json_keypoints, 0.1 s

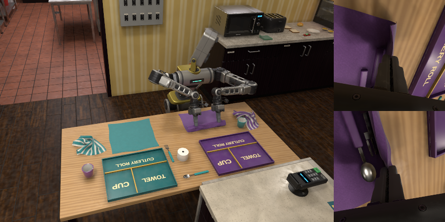R 432 -126 48, 44 0 -90, 90 0 44, 2. L 434 50 48, 45 0 -89, 89 -1 45, 2. Base. Camera 1708 -798 1178, -77 27 -58, 30 95 4
{"right": {"points": [378.7, -125.5, 155.8, 421.7, -126.0, 43.2, 441.3, -126.0, 52.9]}, "left": {"points": [380.3, 50.0, 155.1, 443.7, 49.6, 52.6, 424.2, 49.8, 42.9]}, "base": [0.0, 0.0, 0.000]}

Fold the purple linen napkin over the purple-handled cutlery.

{"right": {"points": [356.0, -124.9, 145.5, 409.5, -125.6, 37.4, 428.9, -125.7, 49.5]}, "left": {"points": [357.7, 50.6, 145.1, 430.7, 50.6, 49.2, 411.3, 50.8, 37.2]}, "base": [0.0, -0.1, 0.000]}
